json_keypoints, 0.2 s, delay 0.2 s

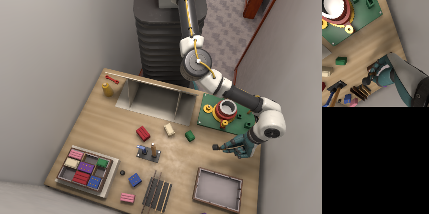R 175 -717 171, -81 -14 -57, 59 -12 -80, 5, tips 16 35 125, 24 55 125, 7 55 125, -10 43 56, -22 42 51. Base. Camera -88 -905 953, 0 44 -90, 100 -2 -1
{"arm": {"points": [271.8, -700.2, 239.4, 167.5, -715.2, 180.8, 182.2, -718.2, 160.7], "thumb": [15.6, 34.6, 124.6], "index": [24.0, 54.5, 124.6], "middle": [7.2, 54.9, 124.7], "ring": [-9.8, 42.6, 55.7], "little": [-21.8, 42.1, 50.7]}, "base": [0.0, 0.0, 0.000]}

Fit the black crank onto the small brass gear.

{"arm": {"points": [259.8, -673.6, 228.2, 159.4, -704.4, 169.3, 170.1, -701.0, 152.7], "thumb": [14.1, 50.0, 119.4], "index": [22.9, 50.5, 123.0], "middle": [5.8, 44.8, 119.6], "ring": [-9.9, 42.8, 55.4], "little": [-21.2, 41.4, 51.3]}, "base": [0.1, 0.0, 0.000]}
